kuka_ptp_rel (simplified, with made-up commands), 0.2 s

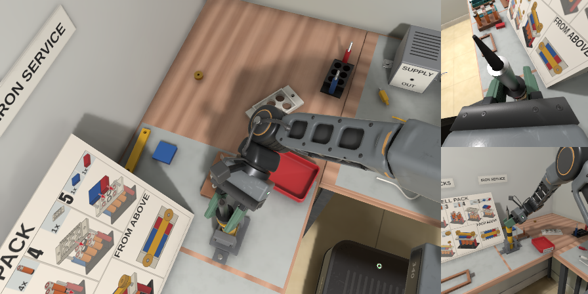R joints 17 34 94 -113 -74 -124, 578 12 173, 26 84 -47, 96 -29 -1, 33. Torso joints 521. Camera 480 141 828, 21 -36 -91, -94 -34 -8

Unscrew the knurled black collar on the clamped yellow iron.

PTP_REL {A1 -0.89, A2 7.27, A3 -12.70, A4 -8.21, A5 -13.50, A6 -1.35}
GRIP(24.0)
